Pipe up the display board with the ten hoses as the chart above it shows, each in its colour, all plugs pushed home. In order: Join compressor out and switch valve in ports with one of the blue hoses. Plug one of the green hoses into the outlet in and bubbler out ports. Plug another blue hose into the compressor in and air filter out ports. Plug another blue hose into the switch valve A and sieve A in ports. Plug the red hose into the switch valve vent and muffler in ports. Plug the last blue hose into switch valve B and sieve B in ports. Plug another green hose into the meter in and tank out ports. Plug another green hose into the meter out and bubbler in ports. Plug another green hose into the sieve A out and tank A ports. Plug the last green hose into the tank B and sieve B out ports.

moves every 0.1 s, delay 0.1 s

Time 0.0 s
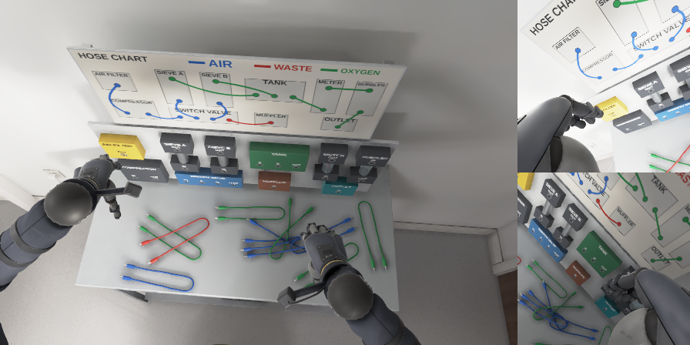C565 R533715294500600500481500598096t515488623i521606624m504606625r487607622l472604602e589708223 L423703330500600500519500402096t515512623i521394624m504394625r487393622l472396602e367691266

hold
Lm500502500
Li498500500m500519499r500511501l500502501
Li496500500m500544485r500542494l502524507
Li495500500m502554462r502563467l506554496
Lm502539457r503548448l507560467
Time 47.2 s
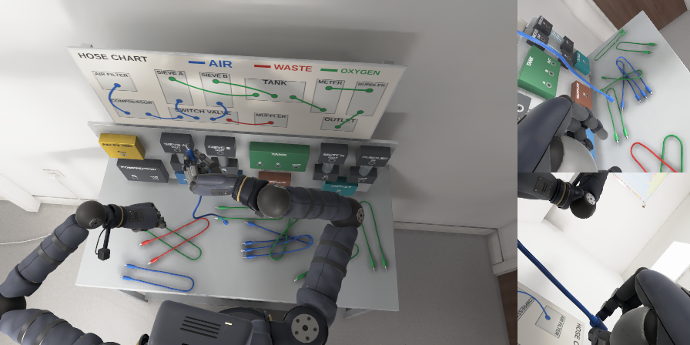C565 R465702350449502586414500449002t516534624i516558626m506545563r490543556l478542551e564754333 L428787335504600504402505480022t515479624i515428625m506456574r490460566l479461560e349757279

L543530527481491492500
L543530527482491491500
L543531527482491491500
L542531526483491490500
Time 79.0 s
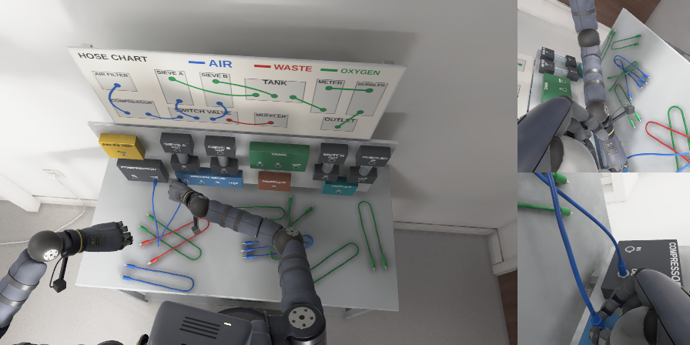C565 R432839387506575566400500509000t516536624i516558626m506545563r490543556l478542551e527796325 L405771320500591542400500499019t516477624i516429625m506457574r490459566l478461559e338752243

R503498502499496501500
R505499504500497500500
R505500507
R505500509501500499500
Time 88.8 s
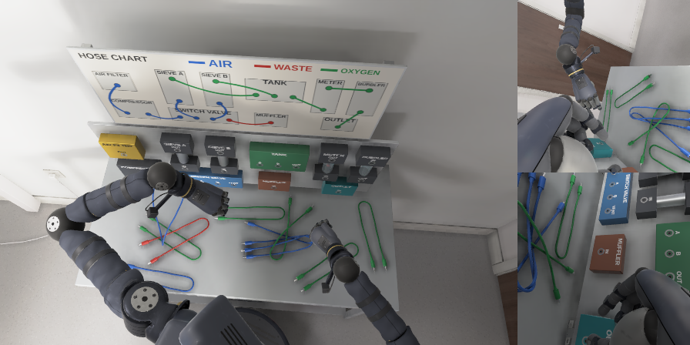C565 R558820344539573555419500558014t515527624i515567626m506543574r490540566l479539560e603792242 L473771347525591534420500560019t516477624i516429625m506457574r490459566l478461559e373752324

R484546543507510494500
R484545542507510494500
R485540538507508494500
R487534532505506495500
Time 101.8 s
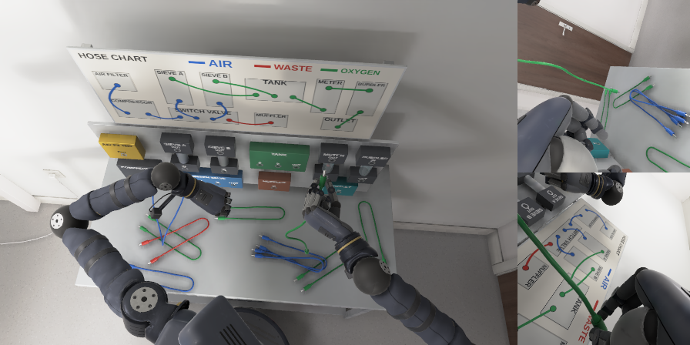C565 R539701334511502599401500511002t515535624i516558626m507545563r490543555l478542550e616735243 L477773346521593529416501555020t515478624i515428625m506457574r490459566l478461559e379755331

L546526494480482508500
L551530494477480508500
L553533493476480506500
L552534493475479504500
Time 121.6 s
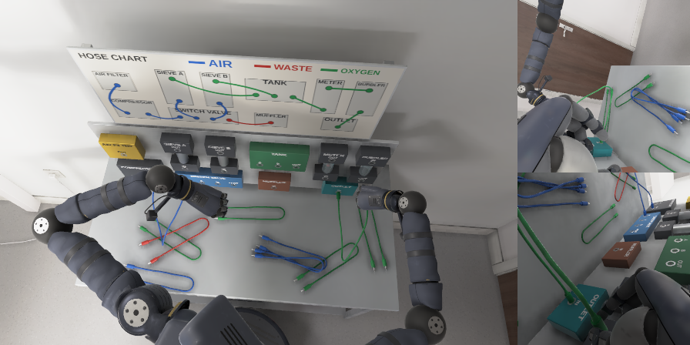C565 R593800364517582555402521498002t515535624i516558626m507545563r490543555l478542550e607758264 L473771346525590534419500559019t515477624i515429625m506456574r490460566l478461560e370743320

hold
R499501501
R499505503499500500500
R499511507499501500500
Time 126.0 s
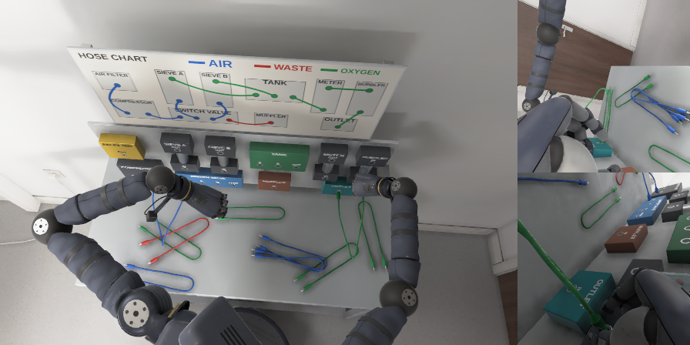C565 R592810379518583552402520501001t518536624i516558625m507545563r490543555l478542550e593761281 L473771345525590534419500559019t515477624i515429625m506456574r490460566l478461560e370743320

R502500512t500524490i505476489
R503500513t498526489i505472487
R503501513t498528487i506469485
R502501511t500528487
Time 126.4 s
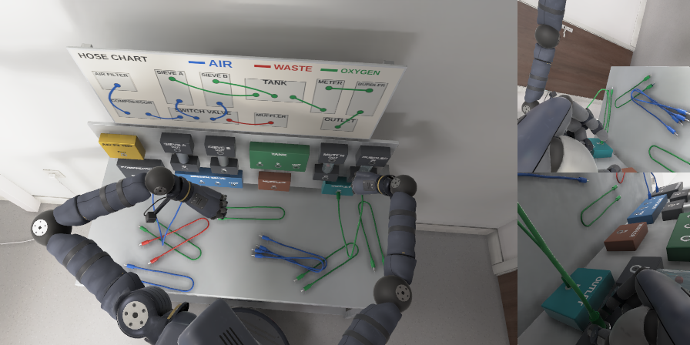C565 R593809380518583553402521500000t519537624i516559626m507545563r490543555l478542550e590760283 L472771344525590535419500559019t515477624i515429625m506456574r490460566l478461560e370743320

R502501507i505469484
R501501502
R499501496500500500500
R499501495
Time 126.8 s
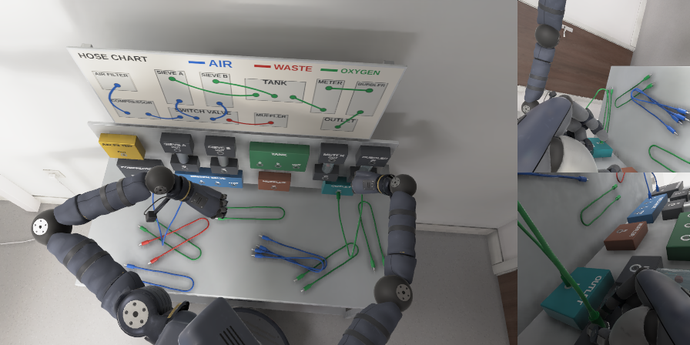C565 R592809380518583553402521500000t519537624i516559626m507545563r490543555l478542550e592760282 L473771345525590534419500559019t515477624i515429625m506456574r490460566l478461560e370743320

R499501496e506498495
R499500496t501526489i505472487
Rt502528487i506469485
R500500497t502529486 L500499499
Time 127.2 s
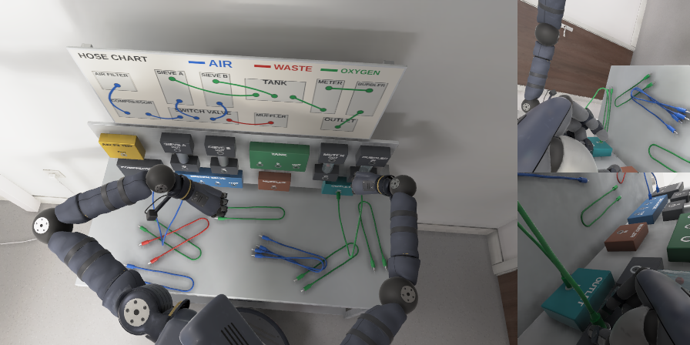C565 R592809380518583553402521500000t518536624i516559626m507545563r490543555l478542550e593760281 L472772346525590534419501558019t515477624i515429625m506456574r490460566l478461560e370743320

hold
hold
Rt502522491i505476490
Rt501508498i502491498
Rt500499500i500501500
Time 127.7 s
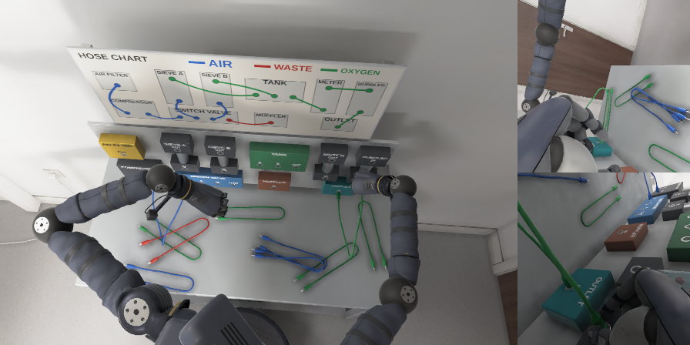C565 R592809380518583553402521500001t517536624i515559626m507545563r490543555l478542550e593760280 L473772346525590534419501559019t515477624i515429625m506456574r490460566l478461560e370743321

Rt500498500i500502500
R499500498t501497499i500503499
Rt501497499i500503499
R500500500t499489500i499510499m500499505r500498504l501498502 L499500500
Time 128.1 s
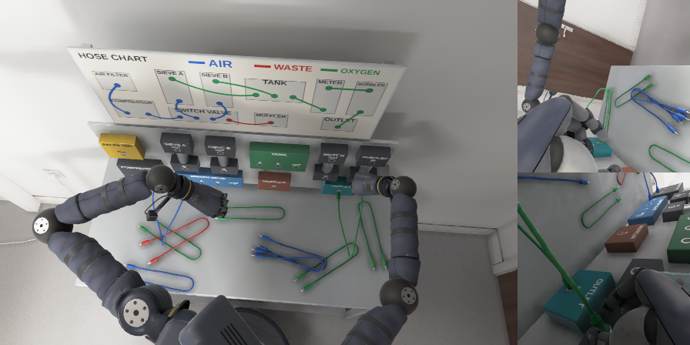C565 R592809379518583553402521500006t518533624i516563626m507545563r490543555l478542550e594760280 L473771345525590534419500559019t515477624i515429625m506456574r490460566l478461560e370743321

Rt498491501i499508500m500499504l501498505
Rm500499507r500498507
Ri500501500m500500504r500500504l500499506
Rt499499500m500501504r500500502
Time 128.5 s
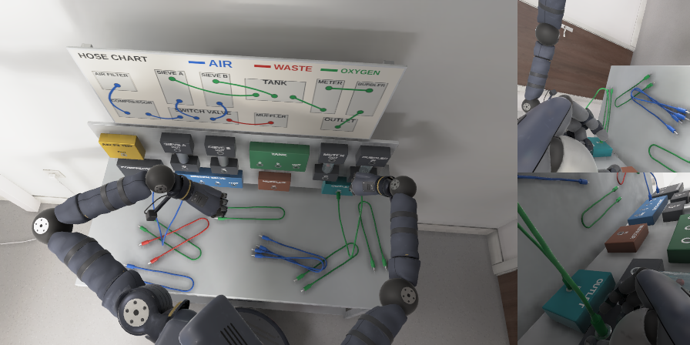C565 R592809379518583553402521500019t516524625i515571625m507543570r490541562l479539556e594760280 L472771346525590534419501559019t515477624i515429625m506456574r490460566l478461560e370743320

Rm500500502r500500502l500500503
Rm500500502r500500502
R499497499m500500502r500500502
R498493497m500500502r500500502
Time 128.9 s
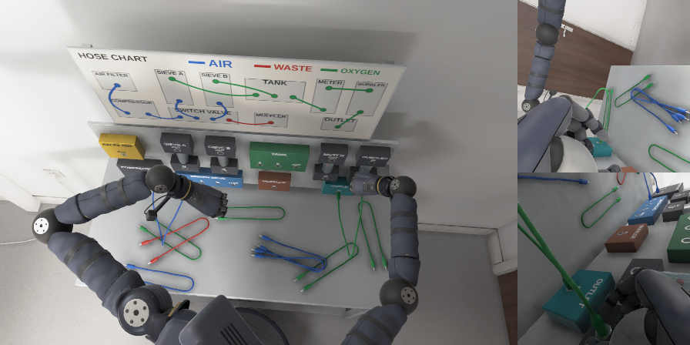C565 R592809379518583553402521500019t515523624i515571625m507544572r490541564l478539559e594760280 L472771346525590534419501559019t515477624i515429625m506456574r490460566l478461560e370743320

R498487494
R497481490r500499501
R498474485
R498470479499501501500m499500501
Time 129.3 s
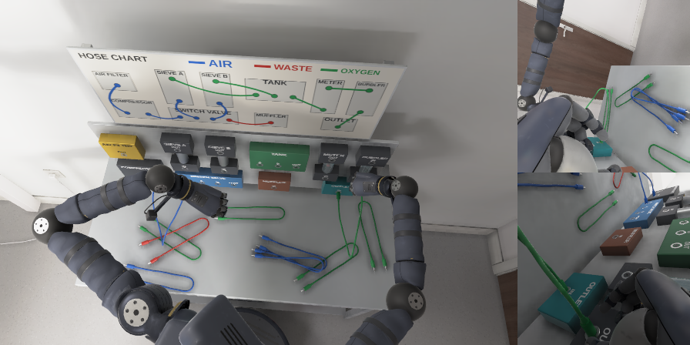C565 R591803376518583553402521500019t515523624i515571625m507543573r490540566l479539559e597758277 L472771346525590534419501559019t515477624i515429625m506456574r490460566l478461560e370743320

R497469470499502502500
R495470461499503503500e527488462
R492474451498504504500e527490456
R489478444497506505500e525493451
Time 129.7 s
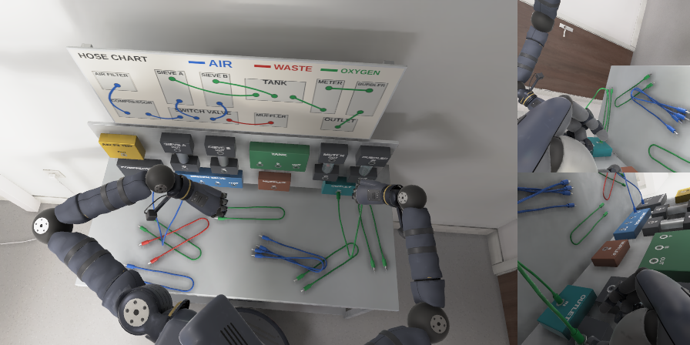C565 R589788359518584551402518505019t515523624i515571625m506543574r490540566l479539559e610753259 L472771346525590534419501559019t515477624i515429625m506456574r490460566l478461560e370743320

R486481440497507505500e522493447
R485482438497507506500e518495444
R485482438497507506500e513495446
R485483438497507506500e509493445
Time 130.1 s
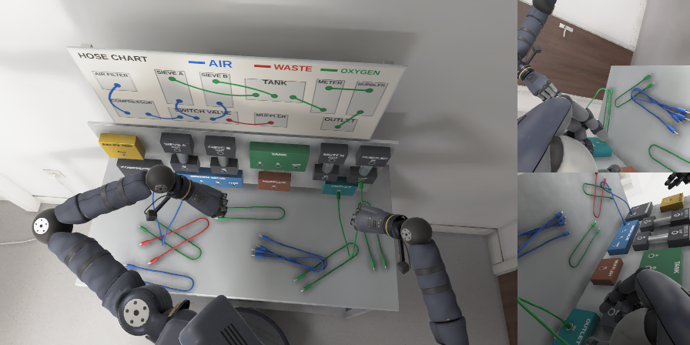C565 R583780332517587546402511515019t515523624i515571625m506543574r490540566l479539559e618750236 L472771346525590534419501559019t515477624i515429625m506456574r490460566l478461560e370743320

R485483438497507507500e505493443
R486483439497506507500e500493443
R487485445498506506500
R489487453498505505500
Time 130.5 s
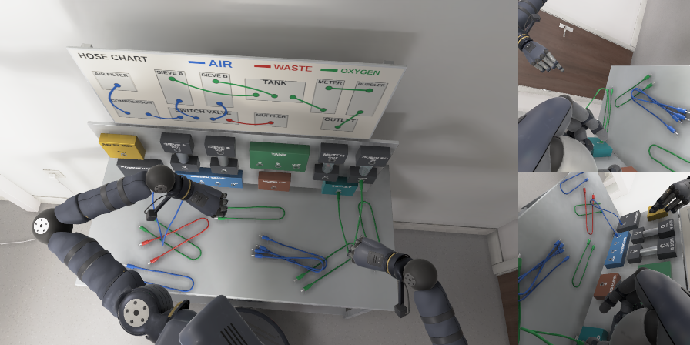C565 R577774309514590542403504523019t515523624i515571625m506543574r490540566l479539559e619748217 L472771346525590534419501559019t515477624i515429625m506456574r490460566l478461560e370743320

R492491467498503504500
R495494480499502503500
R498497491
hold
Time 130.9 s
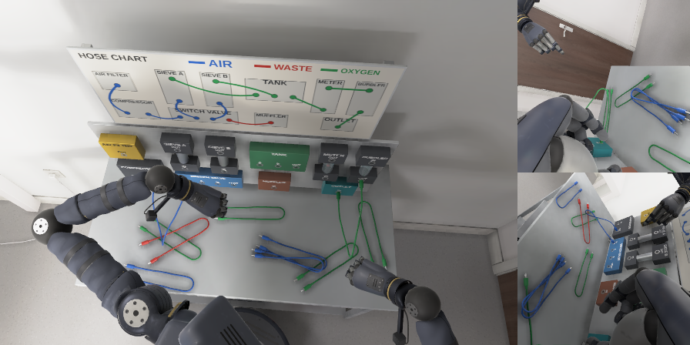C565 R574771296512591541404500528019t515523624i515571625m506543574r490540566l479539559e617746201 L472771346525590534419501559019t515477624i515429625m506456574r490460566l478461560e370743320

R500500500499500500500
hold
hold
hold
B500500509
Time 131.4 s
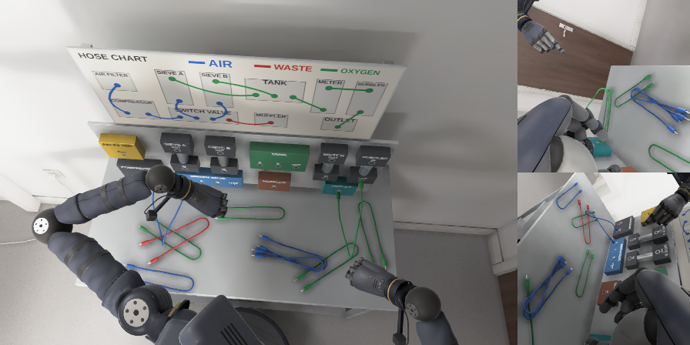C565 R574771296512591540404500528019t515523624i515571625m506543574r490540566l479539559e617746201 L472771346525590534419500559019t515477624i515429625m506456574r490460566l478461560e370743320

B500500524
R500500501 B500500542
B500500555
R497500502 L497500500 B500500564
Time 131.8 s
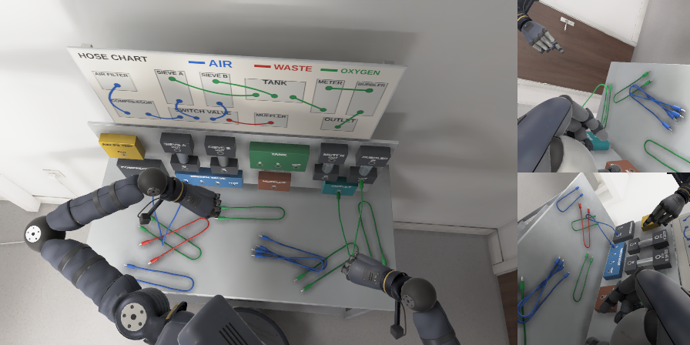C565 R569771304508591541402500519019t515523624i515571625m506543574r490540566l479539559e619746217 L463771344522590536414500551019t515477624i515429625m506456574r490460566l478461560e361743308

B500500568
B500500567
B500500562
R501499499 B500500551
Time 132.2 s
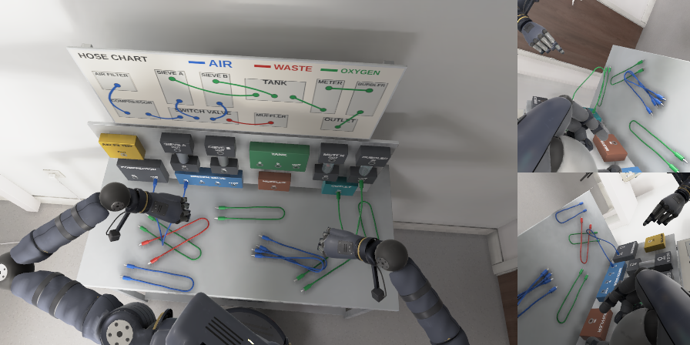C565 R551771321500591541400500500019t515523624i515571625m506543574r490540566l479539559e619746245 L440771339515590540406501533019t515477624i515429625m506456574r490460566l478461560e348743283

L501500500 B500500537
B500500520
R502500499
L502500500
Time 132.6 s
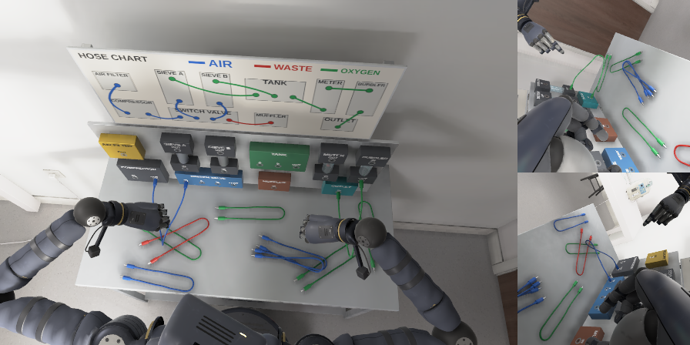C565 R542771327496591541401500490019t515523624i515571625m506543574r490540566l479539559e618746255 L429771335511590541403501524019t515477624i515429625m506456574r490460566l478461560e344743273

hold
hold
hold
hold
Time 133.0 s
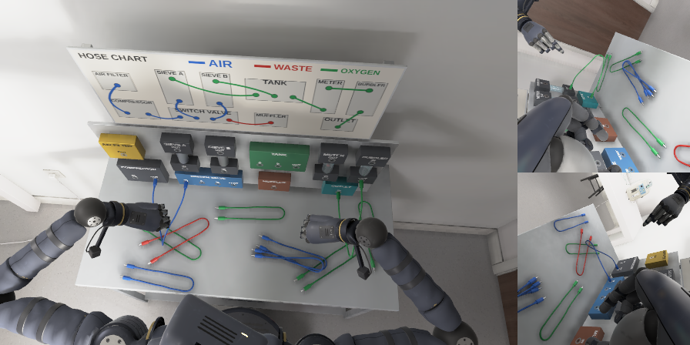C565 R543771327496591541400500490019t515523624i515571625m506543574r490540566l479539559e618746255 L430771335511590541403500524019t515477624i515429625m506456574r490460566l478461560e344743273

R497507500501497500500t500503500i500497500
R494516500503492500500t501513497i502487497m500500498r500500498l500500499
R488528499505486501500t500505499i500495499m501500500r500501500l501500500
R483539499507480502500t501513497i502488497m500500498r500501498l500500499
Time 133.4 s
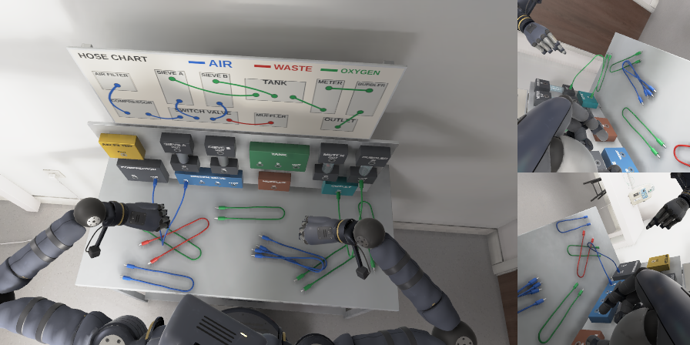C565 R542774327494590543401500485012t516528624i516566625m506543574r490540566l478539559e618747255 L430771335511590541403500524019t515477624i515429625m506456574r490460566l478461560e344743274

R479550500509475504500t500500501i499500500m500500501r500500501l500500501
R477557501510472505500t499493502i499506502
R476560501510470506500t499491502
R476560502510469507500e490526530
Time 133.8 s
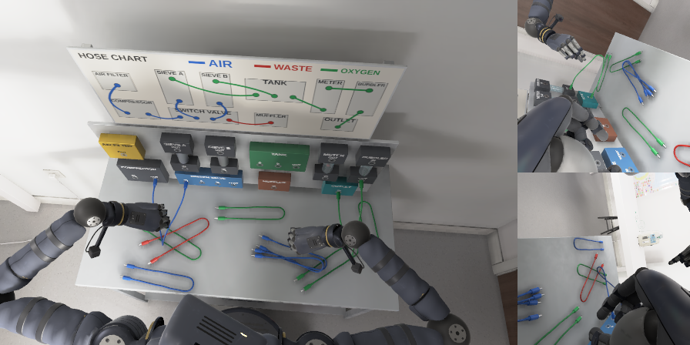C565 R532794327473584548412500452006t516532624i516562624m506543574r490540566l478539559e617753260 L430771335511590541403500524019t515477624i515429625m506456574r490460566l478461560e344743274

R476560502509470508500
R475560503508470508500
R475561503507470509500
R475559504506470510500e467542537
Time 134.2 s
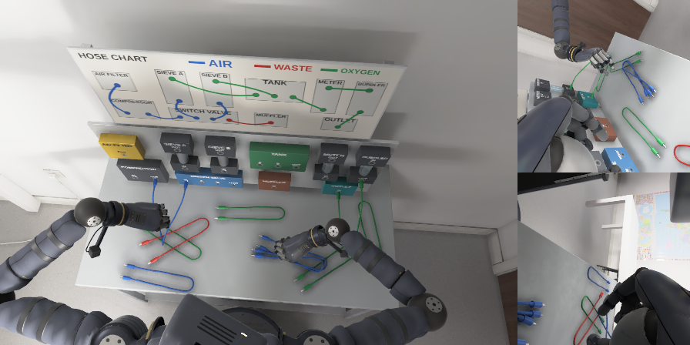C565 R519823327440572536447499415014t515527624i515567626m506543574r490540566l478539559e607772278 L430771335511590541403500524019t515477624i515429625m506456574r490460566l478461560e344743274

R477553504505473509500e464536535
R480545503503478508500e465530530
R486533502502484506500e471523521
R492520501501490503500e479518511
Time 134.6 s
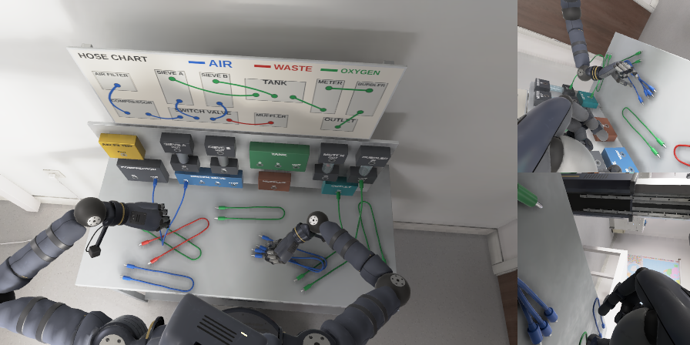C565 R509844328421560514482499402014t515527624i515567626m506543574r490540566l478539559e593785290 L430772335511590541403500524019t515477624i515429625m506456574r490460566l478461560e344743274

R497509501501495501500e489510504
R499503500
hold
hold
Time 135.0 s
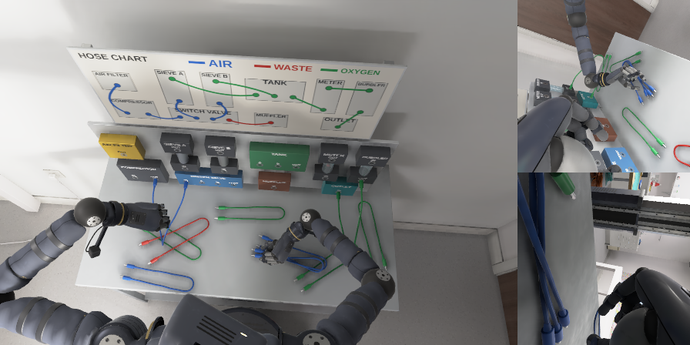C565 R507848328419558509489500401014t515527624i515567626m506543574r490540566l478539559e590788291 L430771335511590541403500524019t515477624i515429625m506456574r490460566l478461560e344743273

hold
hold
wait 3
R501504499
R503509496500501499500
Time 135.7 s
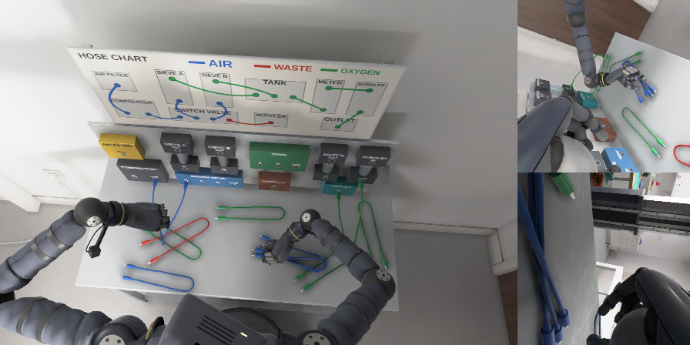C565 R507848328420559509489500401014t515527624i515567626m506543574r490540566l478539559e590788291 L430771335511590541403500524019t515477624i515429625m506456574r490460566l478461560e344743273

R505515493500501498500e501510490
R506519492500502498500e499516487
R504520494e496518487
R503517496500501499500e493518489
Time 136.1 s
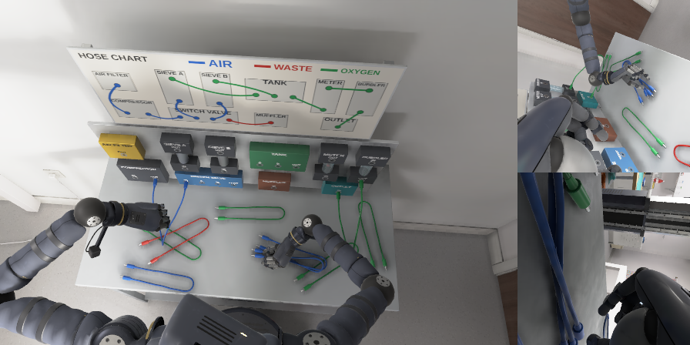C565 R510855325421561511486500401014t515527624i515567626m506543574r490540566l478539559e590792288 L430771335511590541403500524019t515477624i515429625m506456574r490460566l478461560e344743274

R501512497e493515491
R500508497e495511493
R498504493
R498502489
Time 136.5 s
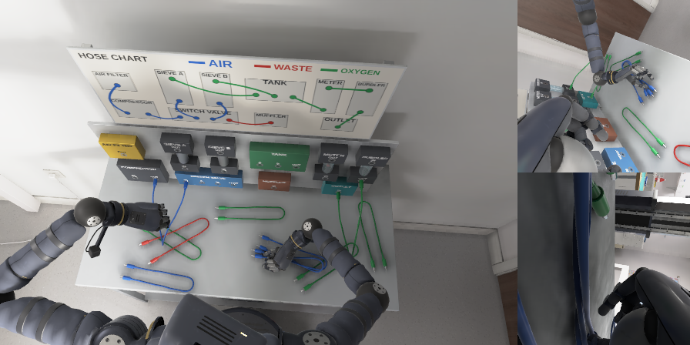C565 R510860324421561511486500401014t515527624i515567626m506543574r490540566l478539559e587798284 L430771335511590541403501524019t515477624i515429625m506456574r490460566l478461560e344743274

R498501487
R496501487
R494501493
R493502499t501500500
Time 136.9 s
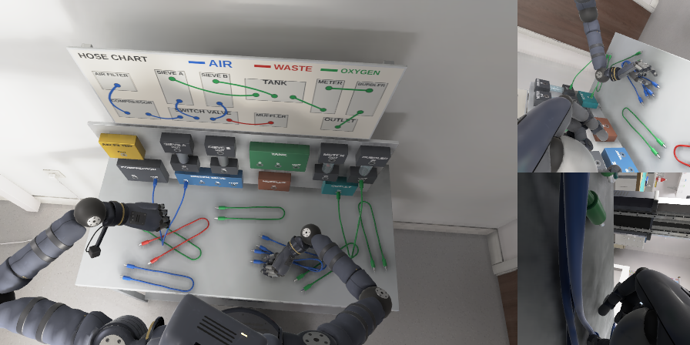C565 R508860319422561511486500401014t515526624i515567626m506543574r490540566l478539559e589799280 L430771335511590541403500524019t515477624i515429625m506456574r490460566l478461560e344743274

R491502503
R491501504
R493501503
R496501502
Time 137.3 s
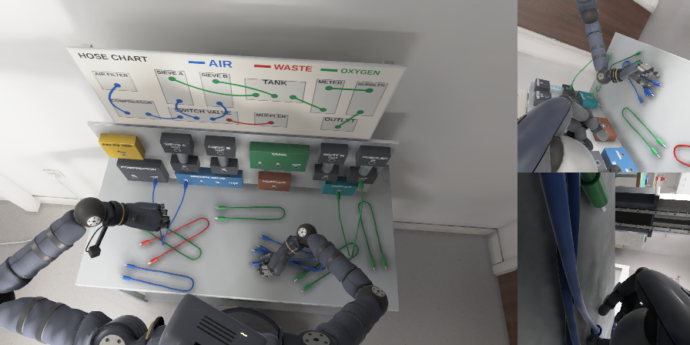C565 R505861320422561511486500401014t515527624i515567626m506543574r490540566l478539559e587800282 L430771335511590541403500524019t515477624i515429625m506456574r490460566l478461560e344743274

R498501502
R499501501
hold
Ri499500499
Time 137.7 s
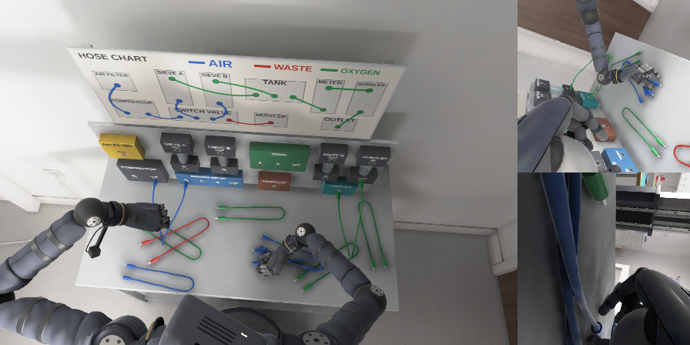C565 R504861320421561511486500401014t515527624i515567626m506543574r490540566l478539559e586801282 L430771335511590541403500524019t515477624i515429625m506456574r490460566l478461560e344743274

R499501501500499500500t500499500
R499501502500494500500
R498500504500489501500i500501500e480515504
R497500506501489502500t501501500e465532492
